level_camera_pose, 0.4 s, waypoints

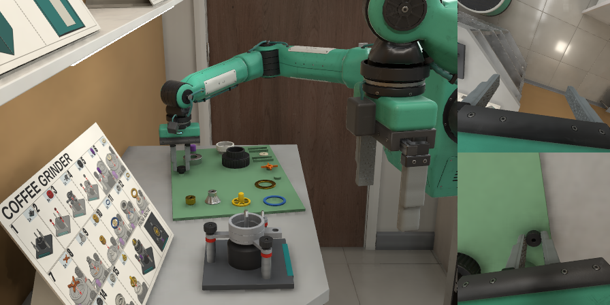R -149 547 1418, -1 100 1, -100 -1 -10, 25. L 171 256 556, 0 100 0, 13 0 -99, 110. Camera 1457, -1 34 94, 100 3 0
R463637605499600501400499490025 L543564389500600500513500401110

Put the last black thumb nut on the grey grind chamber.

R465627600499600501406499465019
